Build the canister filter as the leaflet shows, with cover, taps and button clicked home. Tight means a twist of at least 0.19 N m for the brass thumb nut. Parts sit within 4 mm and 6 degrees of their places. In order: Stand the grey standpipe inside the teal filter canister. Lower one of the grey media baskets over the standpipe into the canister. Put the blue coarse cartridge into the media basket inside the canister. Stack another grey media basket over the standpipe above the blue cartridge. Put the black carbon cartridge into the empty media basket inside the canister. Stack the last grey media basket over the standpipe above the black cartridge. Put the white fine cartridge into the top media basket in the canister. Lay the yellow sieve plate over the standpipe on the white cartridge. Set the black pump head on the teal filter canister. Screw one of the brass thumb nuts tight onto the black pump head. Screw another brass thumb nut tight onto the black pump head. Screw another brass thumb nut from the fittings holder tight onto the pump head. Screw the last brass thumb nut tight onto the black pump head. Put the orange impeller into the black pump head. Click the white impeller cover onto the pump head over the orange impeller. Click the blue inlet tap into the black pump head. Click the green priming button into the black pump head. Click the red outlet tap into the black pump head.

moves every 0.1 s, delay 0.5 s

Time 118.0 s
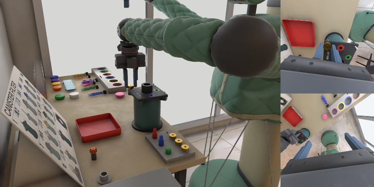C522 R484509545500600500497500600110e519491660 L490582473500600500599500514025e551522363

L502499501500556500500e495511500
L502499500500556500500
L502499500500557500500e496511500
L502499500500554500500
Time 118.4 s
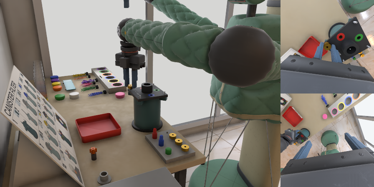C522 R484509545500600500497500600110e519491660 L490582473500600500576500436025e550526363

L502499500500542499500
L502499500500525499510e496504502
L502499500500505500507
L502499500500487500500
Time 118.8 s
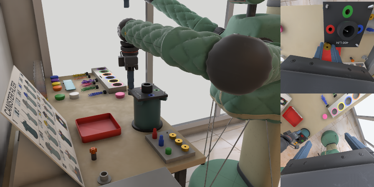C522 R484509545500600500497500600110e520491661 L490582473499600500504500400025e549530362

L501499500500467500500
L500498501500451500500e497495504
L501498501500445500500
L501498501500443500500e498490505
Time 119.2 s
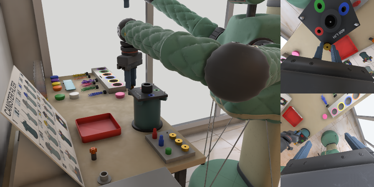C522 R484509545500600500497500600110e520491661 L490582473500600500447500415025e549532362

L501499501500444499500
L501498501500444500500e498492504
L501499500500444500500
L501498500500442500500e499492503
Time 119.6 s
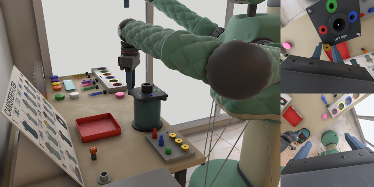C522 R484509545500600500497500600110e519491660 L490582473500600500486500401032e549531362

L501499500500443500500
L501498501500443500500e498491505
L501499501500443500500
L501498501500443500500e499491504
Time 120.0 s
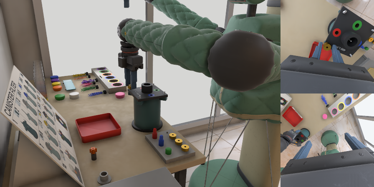C522 R484509545500600500497500600110e519491661 L490582473500600500564500423032e550527362

L501499500500443500500
L501498501500443500500e499490504
L501498501500443500500
L501498501500444500500e499491504
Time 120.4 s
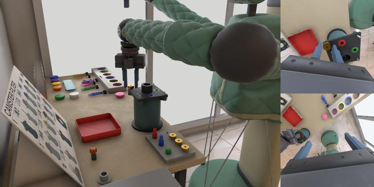C522 R484509545500600500497500600110e519491661 L490582473500600500600500496032e551523363

L501499500500443500500
L501498500500443500500e499490505
L501498501500442500500
L501498501500444500500e499490504
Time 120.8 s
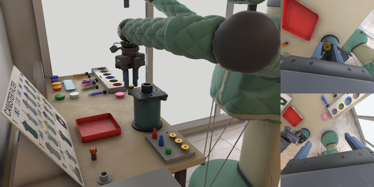C522 R484509545500600500497500600110e519491660 L490582473500600500570500572032e552518364

L501499501500443500500
L501499500500442500500e500488505
L501499500500444500500
L501498501500446500500e500488505
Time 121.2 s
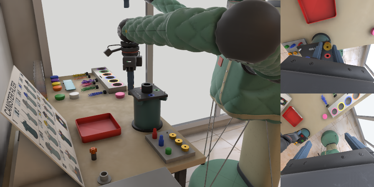C522 R484509545500600500497500600110e519491660 L490582473500600500493500600032e553513365

L501498501500460501500
L500498501500474501500
L501499500500488500500
L501499500
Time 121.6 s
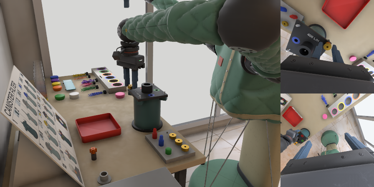C522 R484509545500600500497500600110e519491660 L490582473500600500422500563032e554508366

hold
hold
L501499501500508500489
L501499500500518500500
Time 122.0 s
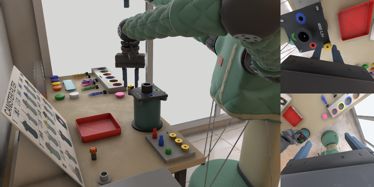C522 R484509545500600500497500600110e519491660 L490582473500600500400500506032e555504368

L501499500500534500500e494509500
L501498500500548500500
L501498500500555500500e493514498
L501498500500556500500
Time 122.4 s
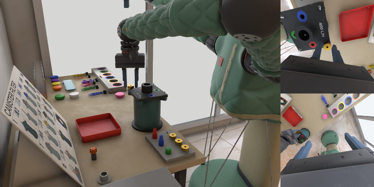C522 R484509545500600500497500600110e519491660 L490582473500600500400500503032e555504368

L501498500500556500500e494514498
L501498500500556500500
L501498500500557500500e494513499
L501498501500556500500
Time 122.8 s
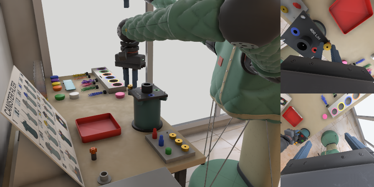C522 R484509545500600500497500600110e519491661 L490582473500600500418500557025e554507367

L501498501500558501500e494513499
L501498501500558500500
L501498501500557500500e494512500
L501498501500558500500
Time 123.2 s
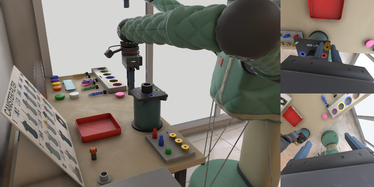C522 R484509545500600500497500600110e520491660 L490582473500600500485500599025e553513365

L501498501500557500500e494512500
L501498501500556500500
L501498501500556500500e495511499
L502498500500556500500
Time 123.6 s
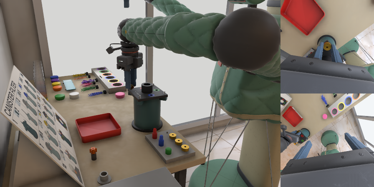C522 R484509545500600500497500600110e519491660 L490582473500600500555500583025e552518364

L502498500500557500500e496510500
L501499500500556500500
L501499501500556500500e494510502
L502498500500557500500
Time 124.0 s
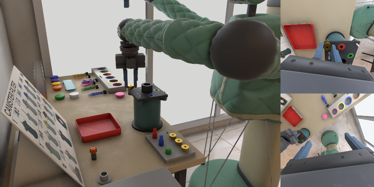C522 R484509545500600500497500600110e520491660 L490582473500600500600500503025e551522363

L502498500500557500500e495511501
L502499500500557500500
L502499501500556500500e494509503
L502499500500554500500
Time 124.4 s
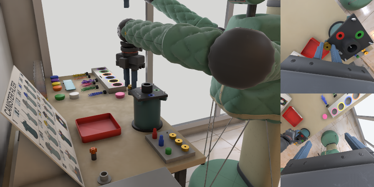C522 R484509545500600500497500600110e520491661 L490582473500600500570500428025e550526362

L502499500500542500500
L502499500499524500510
L502499500499505499507
L502499500500488499500e497496504
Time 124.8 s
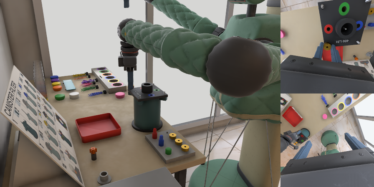C522 R484509545500600500497500600110e520491661 L490582473499600500494500400025e549530362

L502498500500468500500
L501498501500453500500
L501499501500447500500e498495503
L501499501500446500500
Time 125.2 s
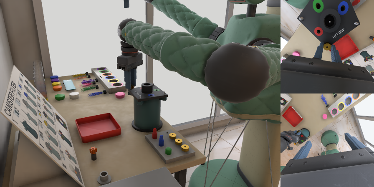C522 R484509545500600500497500600110e520491661 L490582473499600500446500416025e549533362

L501498500500447500500e499493503
L501498500500446500500
L501498501500446500500e498493503
L501499501500446500500
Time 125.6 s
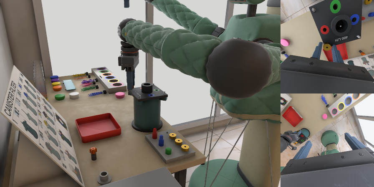C522 R484509545500600500497500600110e520491660 L490582473500600500494500400032e549531362

L500499500500447500500e499492503
L501499500500446500500
L501498501500447500500e498493504
L501498501500447500500
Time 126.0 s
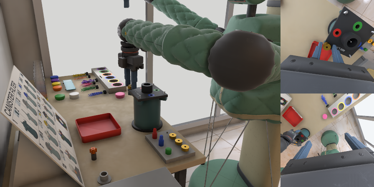C522 R484509545500600500497500600110e520491660 L490582473500600500567500425032e550527362

L501498501500446500500e498492504
L501499500500446500500
L501498501500447500500e499491504
L501499500500446500500
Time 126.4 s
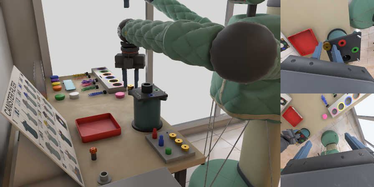C522 R484509545500600500497500600110e519491660 L490582473500600500600500494032e551523363

L501498501500446500500e499491504
L501499501500447500500
L501498501500446500500e499490504
L501499500500447500500
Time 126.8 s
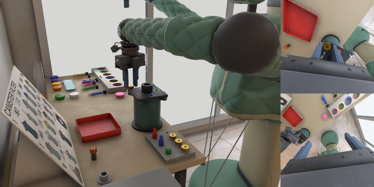C522 R484509545500600500497500600110e519491660 L490582473500600500574500567032e552519363

L501498501500447500500e499490505
L501498501500447500500
L501498500500447500500e499490505
L501499500500450500500
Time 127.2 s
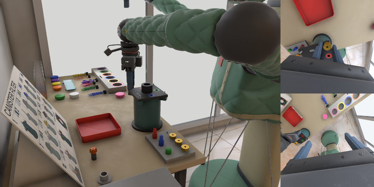C522 R484509545500600500497500600110e519491660 L490582473500600500504500600032e553515364

L501499501500461501500
L501498501500475501500e498495504
L501498500500488500500
hold
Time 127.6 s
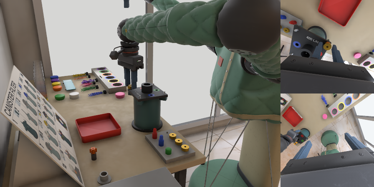C522 R484509545500600500497500600110e519491660 L490582473500600500432500574032e554510366

hold
hold
L501498501500500500484
hold
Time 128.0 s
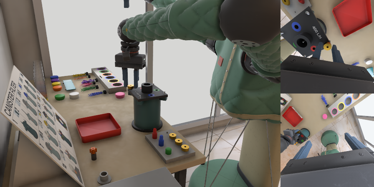C522 R484509545500600500497500600110e519491661 L490582473500600500405500532032e555506367

hold
L501499500
L502499500500504500500
L502499500500511500500
L501499500500525500500
L501499500500542500500e494511499
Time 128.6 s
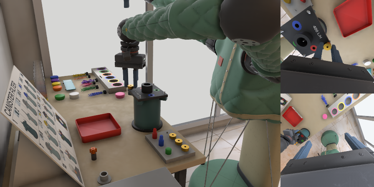C522 R484509545500600500497500600110e519491661 L490582473500600500405500531025e555506367

L501499500500552500500
L501499500500557500500e493514499
L501499500500556500500
L501499500500557500500e494514498
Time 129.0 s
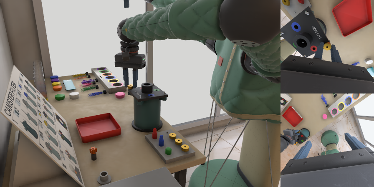C522 R484509545500600500497500600110e520491661 L490582473500600500407500538025e555507367

L501499500500557500500
L501499500500557500500e494513499
L501499500500557500500
L501499501500555500500e494511500
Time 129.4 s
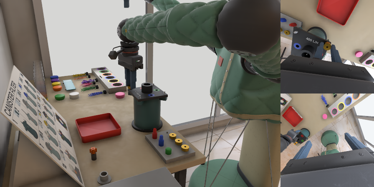C522 R484509545500600500497500600110e519491661 L490582473500600500453500588025e553511365

L501499501500557500500
L502499501500556500500e495513498
L502499501500557500500
L502499501500556500500e495512499
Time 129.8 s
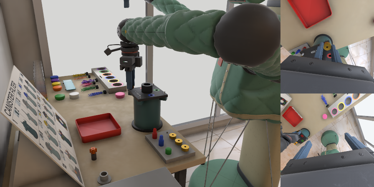C522 R484509545500600500497500600110e519491661 L490582473500600500535500594025e552516364

L502499500500555500500
L502499500500557500500e495511501
L502499500500558500500
L502499501500557500500e495510501
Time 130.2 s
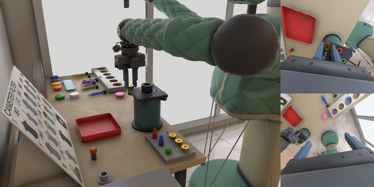C522 R484509545500600500497500600110e519491660 L490582473500600500588500548025e551521363

L502499500500556500500
L502499500500556500500e495510501
L502499500500548500500
L502499500500534500500
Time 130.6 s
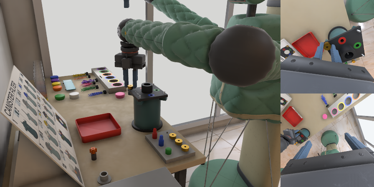C522 R484509545500600500497500600110e520491661 L490582473500600500595500467025e550525363

L502499500500523500500
L502499500500519500500e497503502
L502499500500518500500
L501499500499518500500
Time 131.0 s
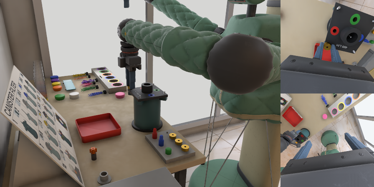C522 R484509545500600500497500600110e520491661 L490582473500600500530500405025e550529362

L501499500499515499500
hold
L501499500500503500500
hold
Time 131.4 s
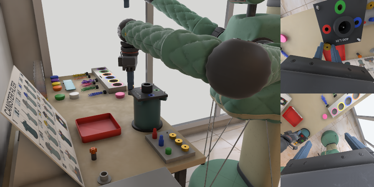C522 R484509545500600500497500600110e520491661 L490582473499600500490500400025e549531362

hold
L501499500500500500510
hold
hold
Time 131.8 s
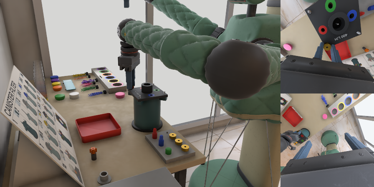C522 R484509545500600500497500600110e519491660 L490582473500600500472500404025e549531362

hold
L502492501
L502481500500499500500
L506472496500493500507e505489499
L512469489500484500500e513487494
